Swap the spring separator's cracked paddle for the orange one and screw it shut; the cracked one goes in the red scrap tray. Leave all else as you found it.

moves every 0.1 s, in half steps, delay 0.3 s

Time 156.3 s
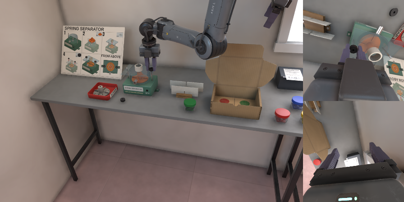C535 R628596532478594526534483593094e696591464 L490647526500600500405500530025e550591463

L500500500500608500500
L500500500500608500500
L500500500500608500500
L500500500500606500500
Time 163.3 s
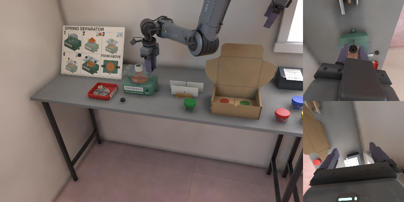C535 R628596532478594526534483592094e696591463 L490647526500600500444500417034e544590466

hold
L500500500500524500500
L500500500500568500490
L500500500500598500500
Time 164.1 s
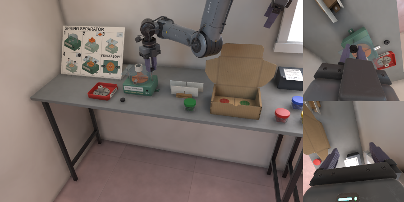C535 R628596532478594526534483593094e696591463 L490647526500600500409500458025e546590465

L500500500500606500500
L500500500500606500500
L500500500500608500500
L500500500500608500500
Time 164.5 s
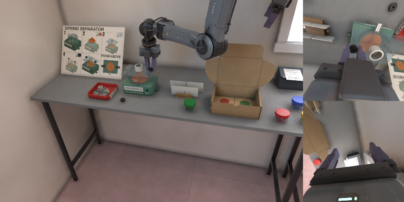C535 R628596532478594526534483593094e696591463 L490647526500600500408500539024e550591463

L500500500500608500500
L500500500500608500500
L500500500500606500500
L500500500500606500500
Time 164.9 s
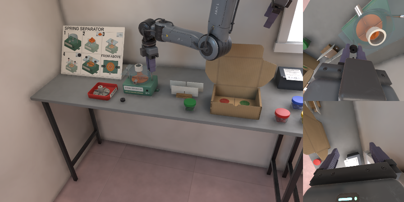C535 R628596532478594526534483593094e696591463 L490647526500600500467500594024e554592462

L500500500500608500500
L500500500500608500500
L500500500500606500500
L500500500500606500500
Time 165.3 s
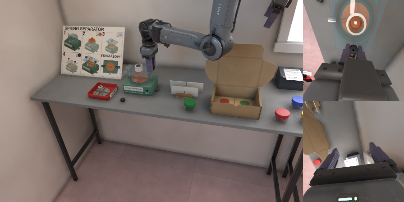C535 R628596532478594526534483592094e696591463 L490647526500600500547500588024e556592463

L500500500500606500500
L500500500500608500500e493498521
L500500500500608500500
L500500500500608500500
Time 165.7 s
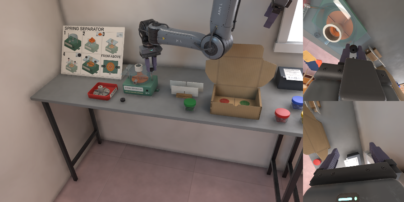C535 R628596532478594526534483592094e696591463 L490647526500600500597500525024e556592465

L500500500500608500500
L500500500500606500500
L500500500500606500500
L500500500500608500500
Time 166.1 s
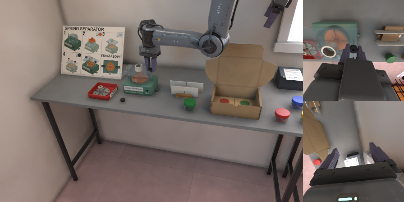C535 R628596532478594526534483592094e696591463 L490647526500600500584500445024e554591469

L500500500500608500500e492498508
L500500500500606500500e499500497
L500500500500608500500e501500498
L500500500500584500500
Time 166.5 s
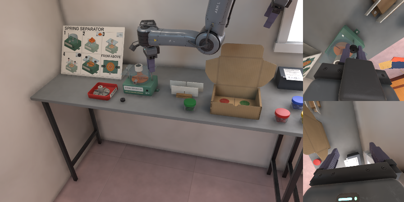C535 R628596533478594526534483592094e696591463 L490647526500600500516500401024e552590474

L500500500500538500500
hold
hold
L500500500500500500516
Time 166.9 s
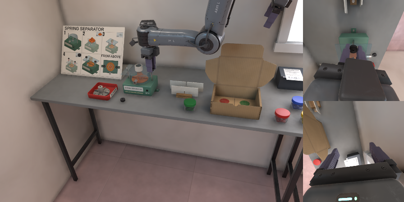C535 R628596533478594526534483592094e696590463 L490647526500600500451500413024e551590474

hold
hold
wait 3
L500496500500496500500
L499474502500480500500
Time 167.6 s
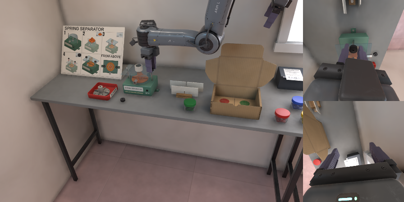C535 R628596532478594526534483593094e696590463 L490647526500600500450500413037e551590474

L496454498500458500500
L481456490500432500500
L461470475498412499500
L445484466498402499500
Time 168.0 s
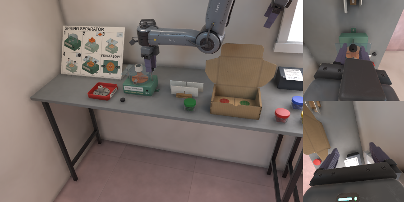C535 R628596532478594526534483593094e696590463 L490645526500600500456500410040e553590476

L439496465500400500500
L437500464500400500500
L437500464499400502500
L437500464499400502500
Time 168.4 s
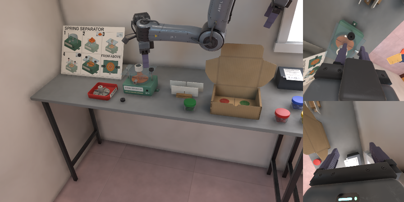C535 R628596532478594526534483593094e696590463 L483637521500600500517500402040e554589479

L438500462500402500500
L437502464500402500500
L439508465499400502500
L446530468499402502500
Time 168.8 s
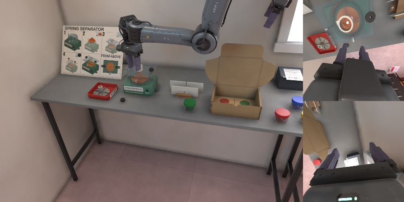C535 R628596532478594526534483593094e696590463 L469638513500600500582500442040e546589474

L455556474500408500500
L474580485500430500500
L490592493500454500500
L500586500499470502500
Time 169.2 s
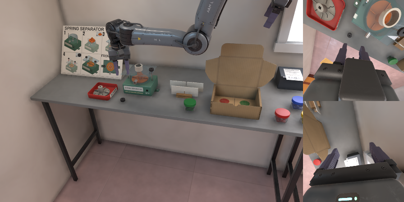C535 R628596532477594526534483593094e696590463 L455641505500600500599500515040e538588470

L502570501499478502500
L502550501500484500500
L501530503500490500500
L501514503
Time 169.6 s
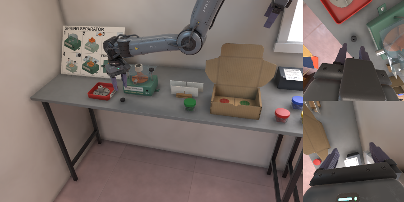C535 R628596532478594526534483593094e696590463 L452659503500600500584500554040e533587468

hold
hold
hold
hold
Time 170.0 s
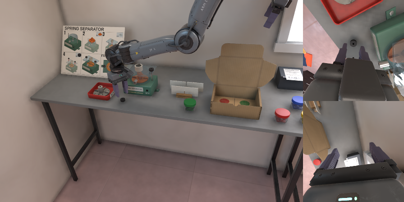C535 R628596533478594526534483592094e696590463 L452667503500600500579500561040e531586469

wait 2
L500518500
L500534500
L500536500
L498530499
L500524500
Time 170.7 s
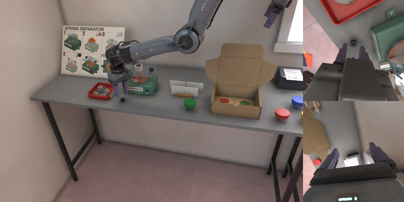C535 R628596532478594526534483592094e696590463 L452668503500600500580500561040e531586469

L500516500
L499508502
hold
hold
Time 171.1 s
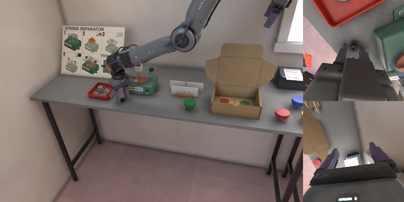C535 R628596532478594526534483593094e696590463 L452675503500600500579500561040e528584470

hold
L501500498502500501474
hold
L500500500500500500500
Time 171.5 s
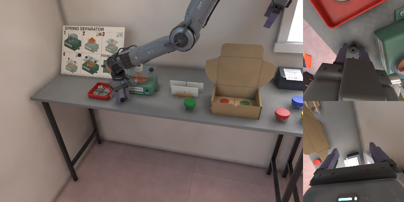C535 R628596532478594526534483593094e696590463 L452676503500600500580500561040e527584470

hold
hold
hold
L500496500
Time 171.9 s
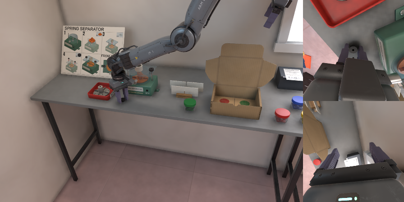C535 R628596532478594526534483593094e696590463 L452676503500600500580500561025e528584470

L500474500
L500448500500498500500
L501424498500488500500
L500406500498476499500
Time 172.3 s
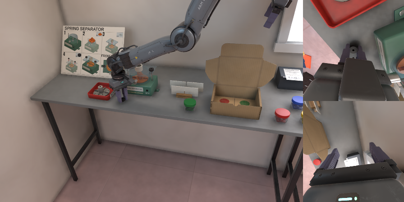C535 R628596532478594526534483592094e696590463 L452675503500600500580500561025e528584470

L501398503499460497500
L502402510501444498500
L504424521500424500500
L506450533498408499500
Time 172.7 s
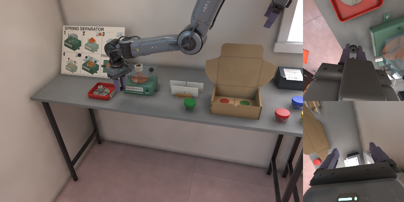C535 R628596532478594526534483593094e696590463 L452657503500600500571500571025e534587468

L507470540500400500500
L506484542500400500500
L511496541501402498500
L508498543500400500500
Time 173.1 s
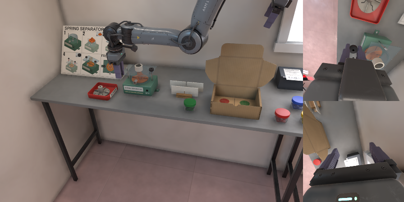C535 R628596532478594526534483592094e696590463 L453642509500600500517500599025e535587470

L507500544500400500500
L507500544500402500500
L510500543500400500500
L508500543500402500500
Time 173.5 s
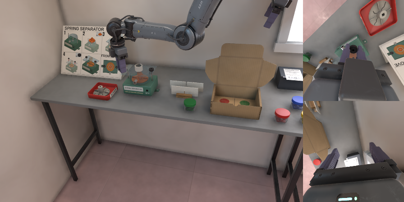C535 R628596532478594526534483592094e696590463 L454641517500600500451500587025e531585475

L508500543500404500500
L508498543498408499500
L507500535498420499500
L504504526500436500500
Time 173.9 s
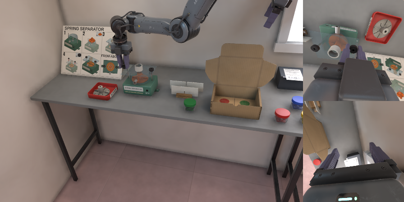C535 R628596532478594526534483592094e696590463 L456641528500600501402500520025e528581484

L504514515500462500500
L501520507500482500500
L501514503
hold
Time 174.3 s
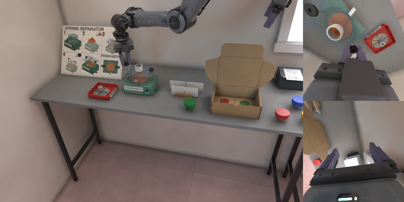C535 R628596533478594526534482592094e696590463 L458642535500600500406500465025e526575495

hold
hold
hold
hold
hold
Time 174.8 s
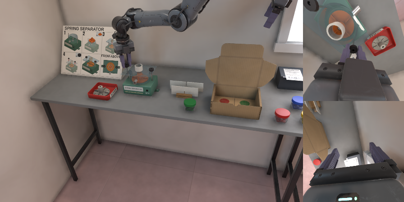C535 R628596532478594526534483593094e696590463 L458644535500600500408500461025e528574498

L500502500
L500506500
L499510502
L499510502
L500506500
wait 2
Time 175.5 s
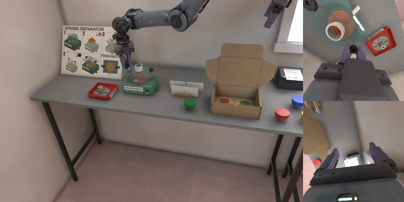C535 R628596532478594526534483593094e696590463 L458646535500600500408500461025e528574499

L500502500502544501500
L500502500502588501500
L500502500500602500500
L500502500500604500500
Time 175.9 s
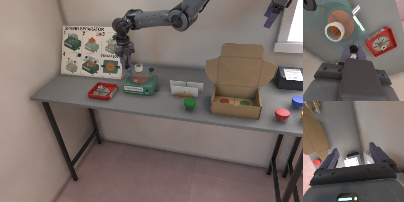C535 R628596532478594526534483593094e696590463 L458646535500600500408500461025e528574499

L500502500502606501500
L500502500499606502500
L498502499499606502500
L498502499502604501500
